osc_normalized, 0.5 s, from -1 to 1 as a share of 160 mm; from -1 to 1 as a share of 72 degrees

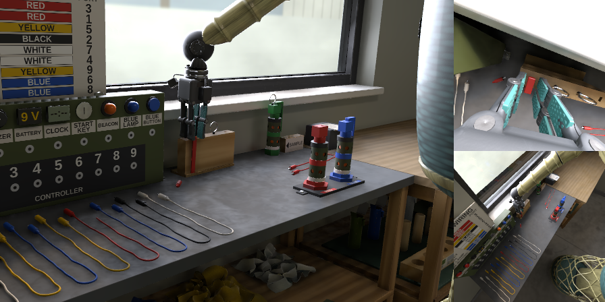R 854 -296 128, 4 0 -100, -14 -99 0, 24. Base. Camera 5 784 423, 54 -80 -24, -82 -57 5

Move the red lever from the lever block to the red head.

[0.000, 0.003, -0.003, 0.000, 0.000, 0.000, 0.99, 0.000, 0.000, 0.000]
